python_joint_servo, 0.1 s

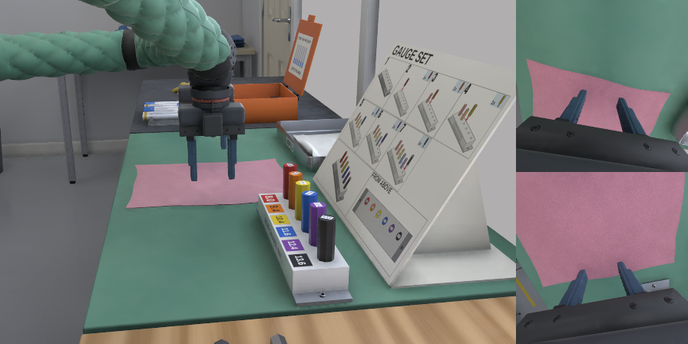R joints 121 32 -123 112 -70 67 -24, 703 -77 49, 0 1 -100, 100 5 0, 55. L joints 88 41 -82 114 91 -97 -15, 697 114 51, 0 0 -100, 100 4 0, 55. Torso joints 462. Base. Camera 692 -1043 362, 9 95 -31, 100 -10 0
right.servo_j([2.113, 0.554, -2.139, 1.948, -1.218, 1.174, -0.425])
right.gripper.move(0.055)
left.servo_j([1.539, 0.724, -1.426, 1.984, 1.588, -1.693, -0.269])
left.gripper.move(0.055)
torso.move(0.462)
base.move(0.000, 0.000, 0.000)

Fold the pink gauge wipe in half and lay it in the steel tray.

right.servo_j([2.103, 0.548, -2.159, 1.948, -1.231, 1.151, -0.423])
left.servo_j([1.522, 0.724, -1.435, 1.985, 1.568, -1.680, -0.269])
